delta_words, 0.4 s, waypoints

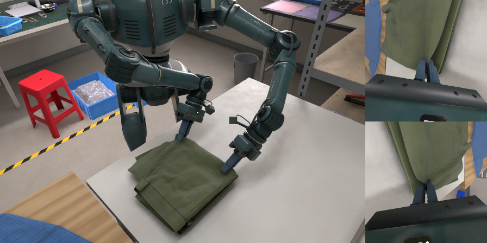R -32 672 727, -38 76 -53, -55 -64 -54, 7. L 111 674 579, -61 75 -27, 56 64 53, 7. Base. Camera 1525, -3 63 77, 100 4 0

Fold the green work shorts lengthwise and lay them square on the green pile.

R right 6 up 2 away 5 tipaway 0 close 1 L right 5 up 2 away 5 tipaway 0 close 1 B500500500
